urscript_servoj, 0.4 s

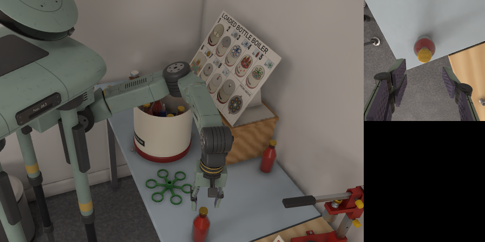R joints 38 108 82 94 71 96 8, 247 -514 946, 0 1 -100, 60 -80 0, 55. Torso joints 610. Base. Camera -390 -830 1810, 65 43 -63, 59 -81 6
servoj([0.6629, 1.8854, 1.4390, 1.6459, 1.2426, 1.6767, 0.1458])
rq_move(138)
set_torso([0.610])
set_base([0.000, 0.000, 0.0000])

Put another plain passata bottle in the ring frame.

servoj([0.6479, 1.8753, 1.4445, 1.6658, 1.2533, 1.6613, 0.1442])
set_base([0.000, 0.000, -0.0001])
